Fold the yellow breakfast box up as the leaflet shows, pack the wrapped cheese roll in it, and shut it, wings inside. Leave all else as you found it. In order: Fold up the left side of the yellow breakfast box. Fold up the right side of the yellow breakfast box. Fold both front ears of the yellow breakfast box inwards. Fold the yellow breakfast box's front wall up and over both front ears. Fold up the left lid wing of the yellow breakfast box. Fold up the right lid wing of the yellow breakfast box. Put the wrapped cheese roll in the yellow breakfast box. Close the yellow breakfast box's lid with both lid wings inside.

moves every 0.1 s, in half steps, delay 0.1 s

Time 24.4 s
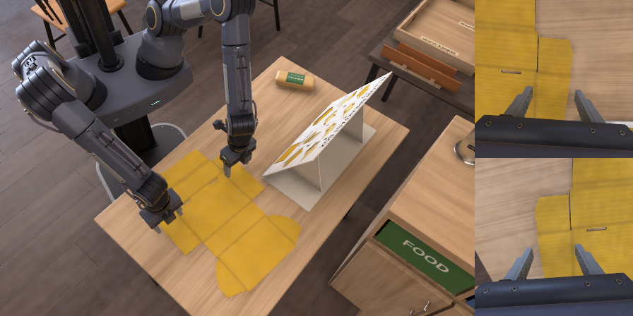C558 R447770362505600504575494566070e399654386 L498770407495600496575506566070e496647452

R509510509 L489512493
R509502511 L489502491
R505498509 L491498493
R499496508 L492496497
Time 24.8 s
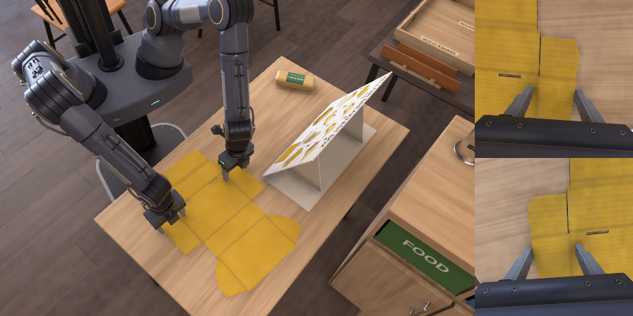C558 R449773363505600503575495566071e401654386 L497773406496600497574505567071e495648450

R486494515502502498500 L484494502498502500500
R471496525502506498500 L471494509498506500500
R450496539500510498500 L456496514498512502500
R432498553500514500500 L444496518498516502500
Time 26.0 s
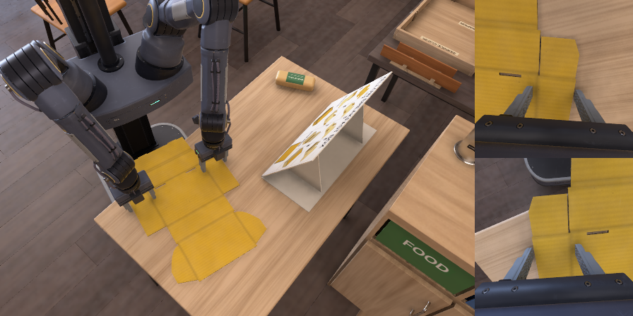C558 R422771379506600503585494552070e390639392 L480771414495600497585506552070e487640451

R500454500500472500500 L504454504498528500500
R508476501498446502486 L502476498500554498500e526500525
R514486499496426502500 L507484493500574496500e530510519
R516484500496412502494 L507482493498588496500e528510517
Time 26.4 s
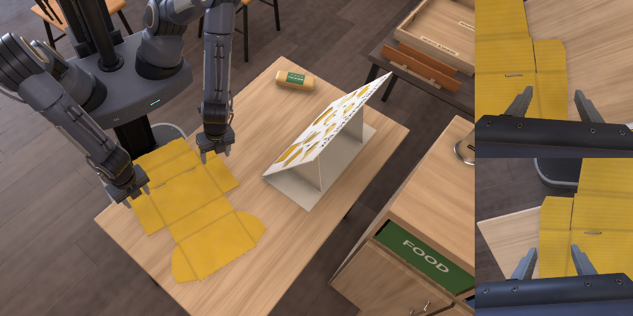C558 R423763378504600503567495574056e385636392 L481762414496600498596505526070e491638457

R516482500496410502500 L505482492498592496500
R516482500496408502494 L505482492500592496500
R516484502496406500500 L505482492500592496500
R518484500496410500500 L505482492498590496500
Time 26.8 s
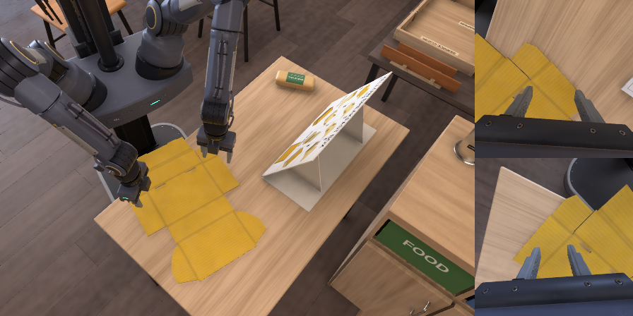C558 R427759378501600502503498600044e382637389 L483759412498600500591502458070e497639461

R518484500496408502500 L505482492498592496500
R520488502496408502500 L505486492498592498500
R522492504498408500500 L503490492498592500500
R523496506500410500500 L503494492498592500500
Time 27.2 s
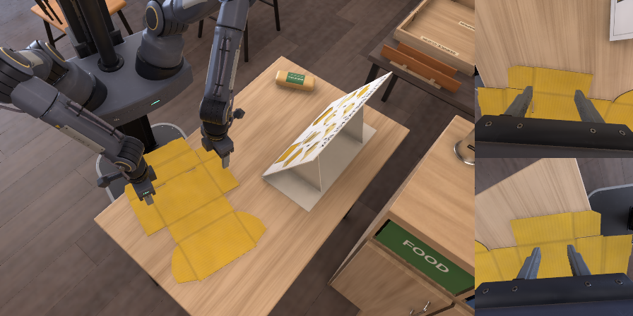C558 R432756378500600500437500578044e380640386 L484755410500600499542500409070e501642464

R523498506500408500500 L503496492496594500500
R526498505498408498500 L503496492496590502500
R526498505500408500500 L503496492496590502500
R525498507500410500500 L503496492496592500500
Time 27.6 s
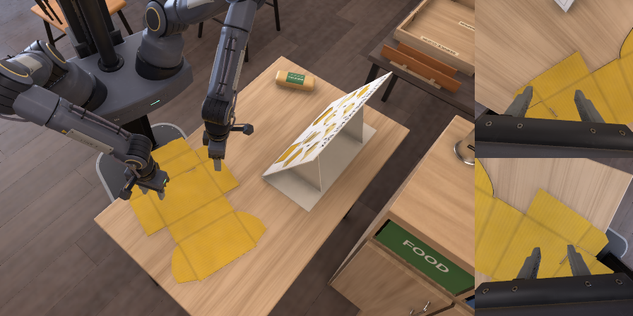C558 R438756379500600500400500509044e379645382 L485754408498600497464497407070e506646467

R521498506500418500500 L503498494498582500500e525528509
R518498504500428500500 L501496494498572500500
R516498504500446498500 L501496494498556500500
R510498503500460498500 L500498496498542500500
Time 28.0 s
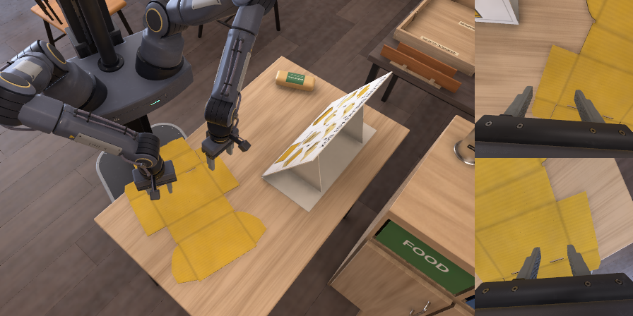C558 R443756380500600500410500457044e380649379 L486754406496600497420496440070e511651468

R504498502498478500500 L500498500498522502500
hold
hold
R498500500
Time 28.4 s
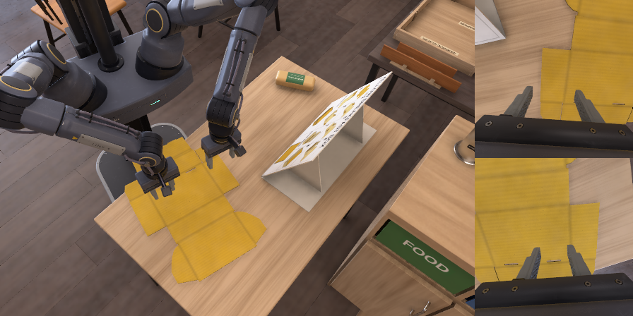C558 R443756380500600499415500448044e380650379 L486754406495600497415494448070e511652469

hold
hold
R500534502502500500500e507530487 L498542500500500498500
R500568502 L496580500
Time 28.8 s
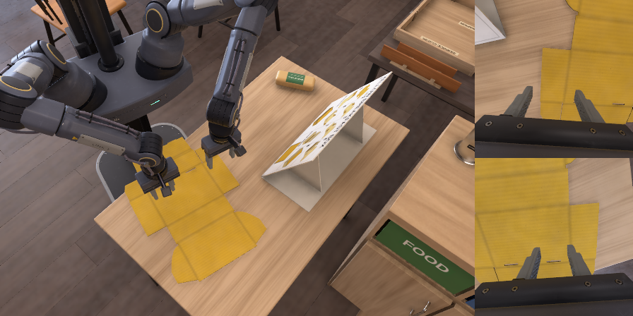C558 R443757380500600499415500448044e381653378 L486755406496600497415495448070e512654467

R498570500 L494578497
R498552502 L496558500500500500500
R498534502 L496538500
R500524502 L494526499
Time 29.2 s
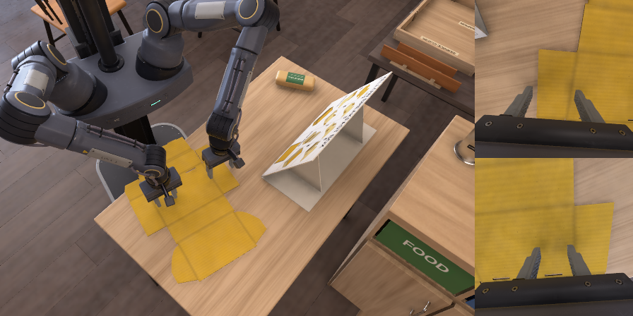C558 R443771380500600501415500448044e385660376 L485772406496600498415495448070e512662461

R500516502 L490510495
R500514502 L486504495
R500516502 L483504490
L483504492
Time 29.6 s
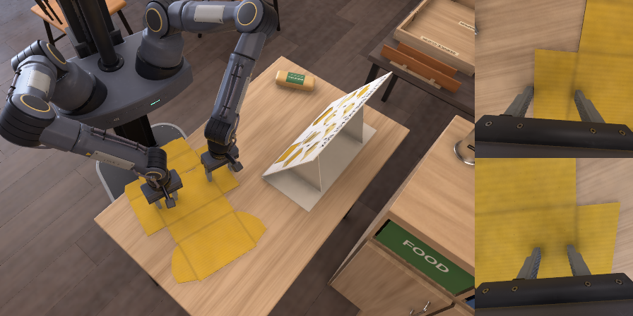C558 R443772380500600500415500448044e386661376 L484773405497600498415496448071e511663459

L483502490
hold
L485496492
L485490492
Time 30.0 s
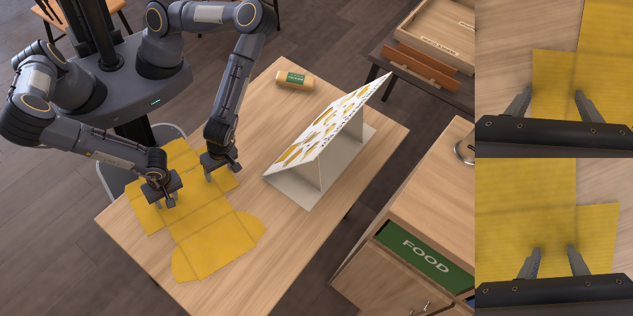C558 R443772380500600500415500448044e386661376 L484773405497600498415497447072e511663459

L485482492
L483474492
L481470490
L483472492
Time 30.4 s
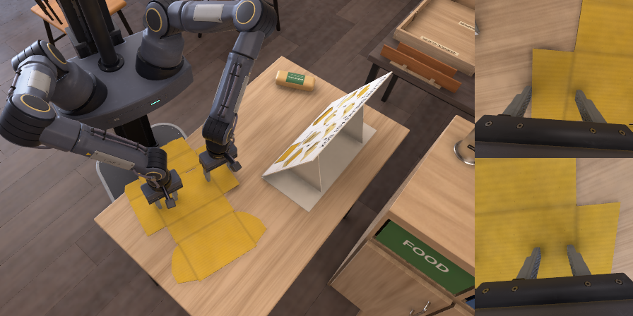C558 R443772380500600500415500448044e386661376 L484769405498600499415497447073e510660459

L496484500
L511502509
L515522510e517518512
L509536507e512528497
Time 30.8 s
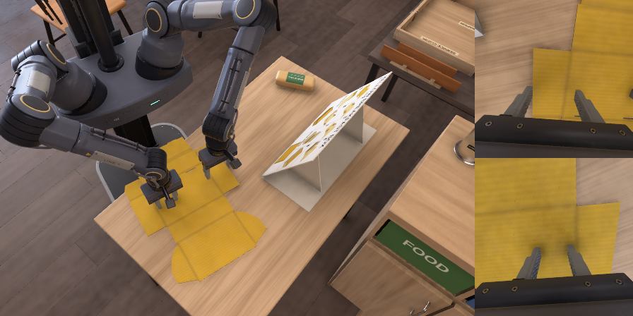C558 R443772380500600500415500448044e386661376 L485768405496600498415496448070e512661461

L494526499e501518488
L485506492e495508487
L483500490
L489498493
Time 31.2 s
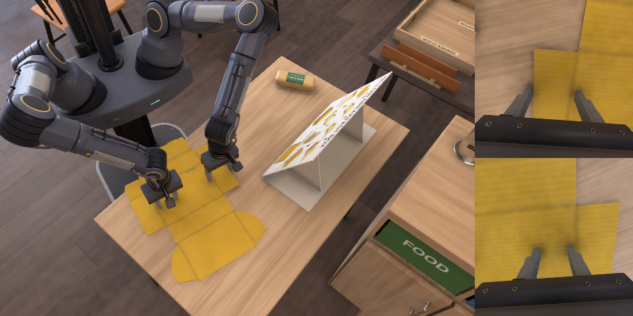C558 R443772380500600500415500448044e386661376 L484773405496600498415496447071e512663459

L487488493
L487476493
L485466490498500504500
L481462490495500506486
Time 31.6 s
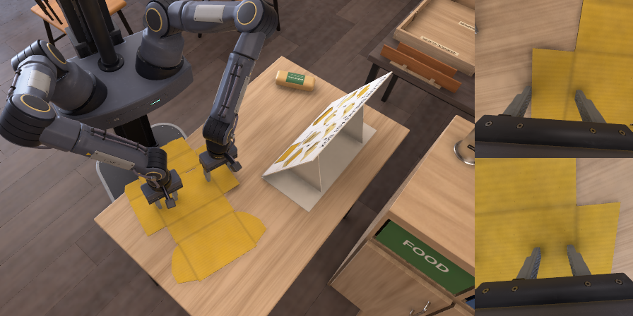C558 R443772380500600500415500448044e386661376 L483770405497600498415497447072e511661460

L479462488493500509500
L477462488491502513472
L475466485491502513500
L466474480490500515469
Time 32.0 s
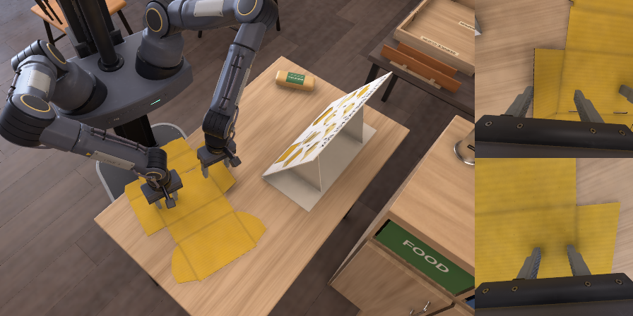C558 R443772380500600500415500448044e386661376 L481762403491599494415489448053e512658464

L464486480490500515500
L468492481493500513500
L464500480493500511500
L462506478493500509500
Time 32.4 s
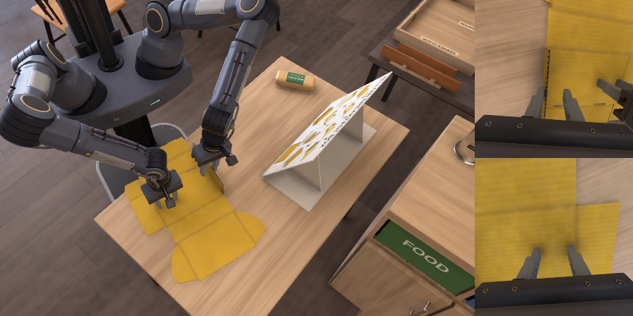C558 R443772380500600500414500448044e386661376 L473759398481597488417477449031e513660464

L466514480
L474516483
L485512492
L498500500500500500500
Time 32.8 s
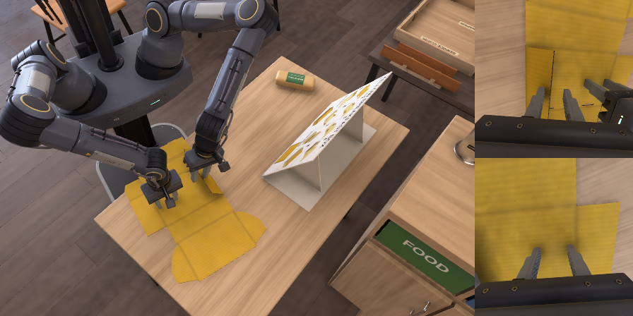C558 R443772380500600500414500448044e386661376 L468762395479597487418475449030e512662459

L515488512502500498500
L530478521505500494514
L534478522507500487500
L528480517510500483500
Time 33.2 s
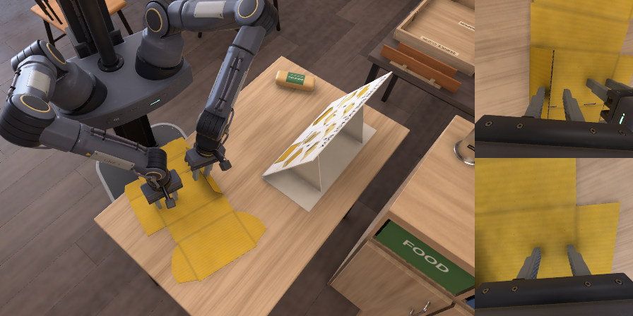C558 R443772380500600500414500448044e386661376 L473759398484598490417481448031e511658462

L511476507507500487500
R498508500500500498513 L496474498505500490500
R490474495 L485482492507500491500
R477436488500500498526 L479496488507500487500
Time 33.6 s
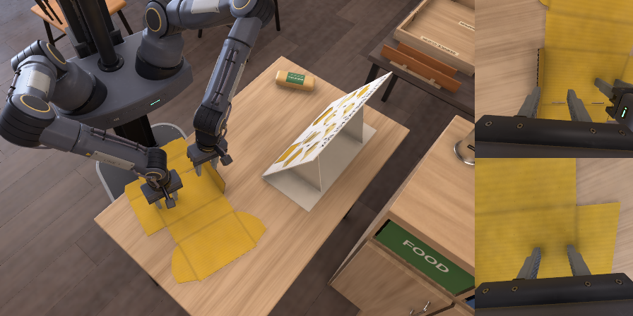C558 R443770379500600500415500448044e384659376 L473754398492600496415491447044e507654460

R454424475502500496500 L479504490507500487500e476506461
R431438463505498494500 L481508494507500489500
R434458461505500494500 L490506497
R449472471502500496500 L496502500
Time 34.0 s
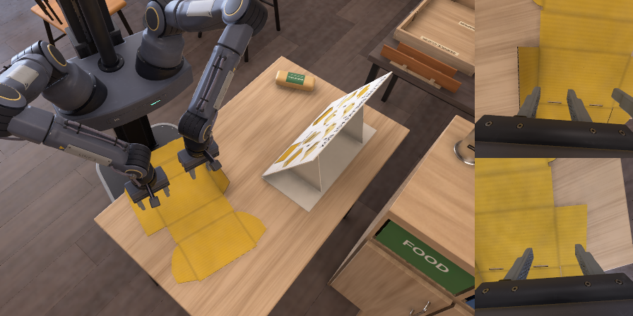C558 R432758373504600502415504448070e367650377 L470756396500600500415500447044e503655453

R473484485
R492494497
hold
L500500502500500498500
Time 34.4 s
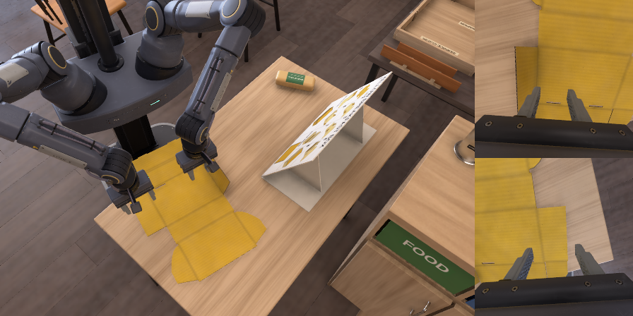C558 R427755370505600503415506448070e363649377 L470756396500600500415500447044e503655453

hold
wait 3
R500500502
hold
R500500502
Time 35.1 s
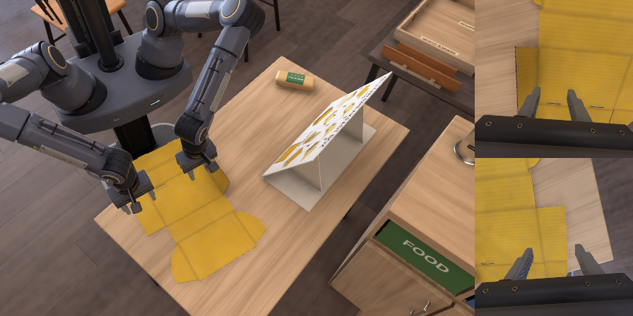C558 R427755370504600503415505448070e363649377 L470756396501600500415501447044e502654453

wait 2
R500534502 L500536502500500502500
R502568504 L500568502
R504572502 L500568502498502502500
R502554502 L498550502
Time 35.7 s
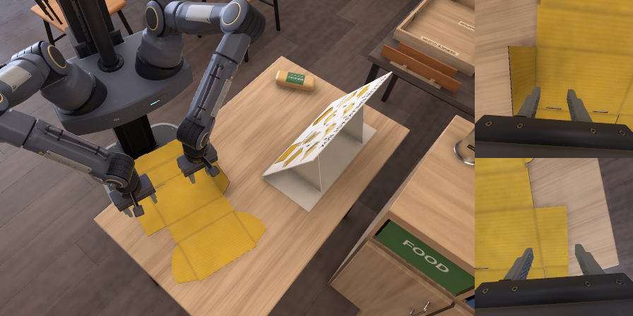C558 R428765370504600503415505448070e368655374 L470765396500600501415500447044e503661449

R502538504 L498536502
R504526504e507524491 L500524500
R507512507 L500518502
R511504509 L500514502
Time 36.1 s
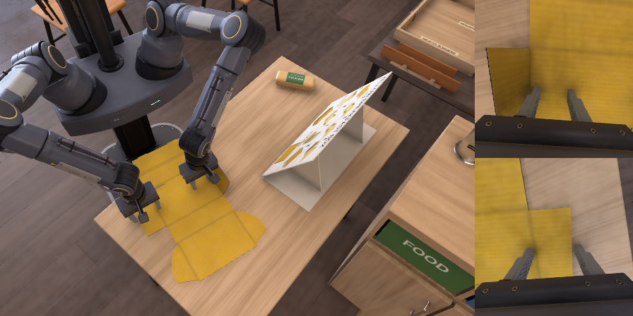C558 R428773371504600503415505448071e370659372 L470772396500600500415499448044e503664447

R515504512 L500516502
R519504514
R515502512
R515500512
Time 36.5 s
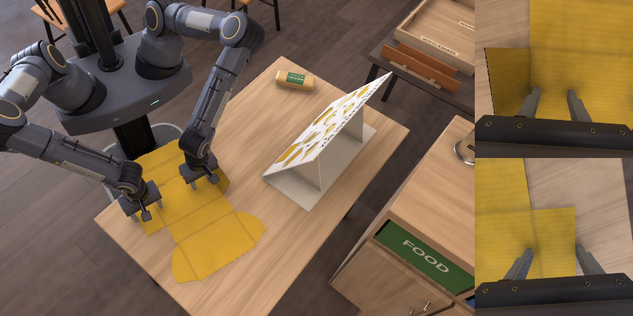C558 R429773371503600502415504448072e372660373 L470772396500600500415500448044e503664447

R513496511
R513490511
R513480511
R515474512
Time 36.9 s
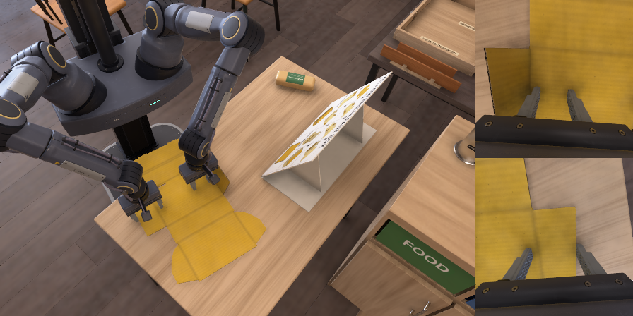C558 R430771371503600502415503448073e371659373 L470772396500600500415500448044e503664447

R517472512
R515472512
R502484502
R486502495
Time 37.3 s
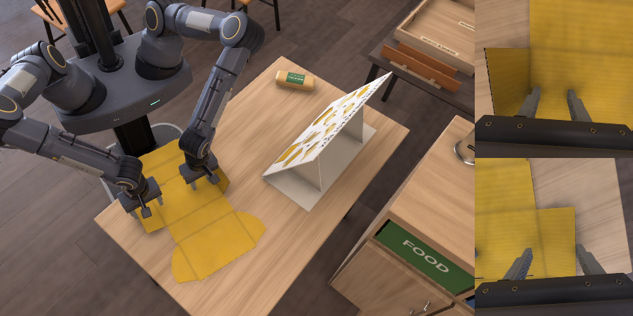C558 R430767372503600502415504448072e370656374 L470772396500600500415500448044e503664447

R483524492
R488536495
R504524504
R515506510
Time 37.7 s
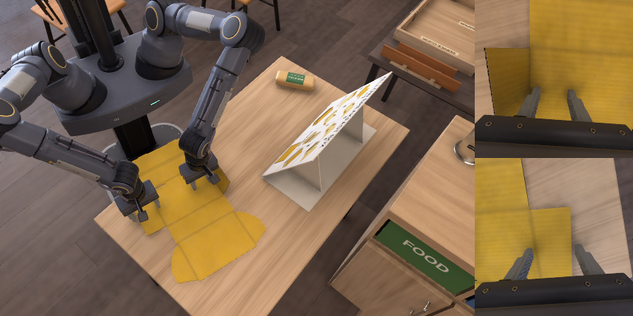C558 R428773371504600503415505448071e370659372 L470772396500600500415500448044e503664447

R517500510
R511498507500500498500
R511488507
R511476507
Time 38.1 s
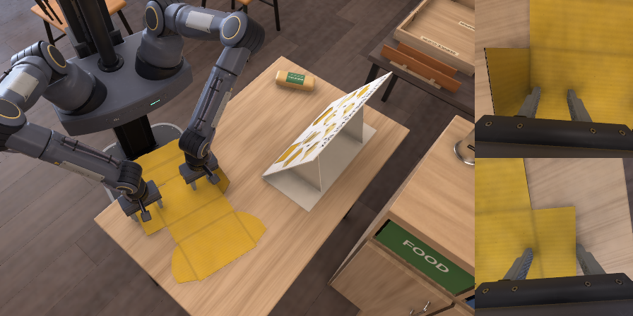C558 R429772371504600502415504448072e371659373 L470772396500600500415500448044e503664447

R515468510502500496500
R517464512503500494486
R519460512505500488500
R521462512507500487472
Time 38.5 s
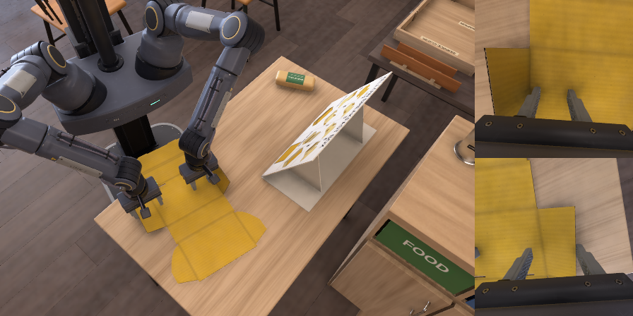C558 R431766372505600503415506448072e368655374 L470772396500600500415500448044e503664447

R523466514507498487500
R530472519508498485465
R532484521510500485500
R532492521509500487500
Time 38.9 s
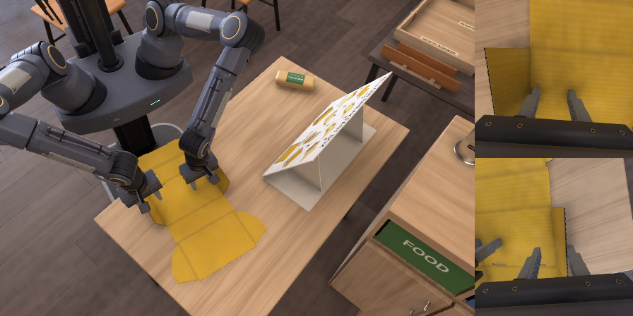C558 R436759375515598509416517449030e365655374 L470772396500600500415500448044e503664447

R534500522507500489500
R536506524505500490500
R534514524
R526516519
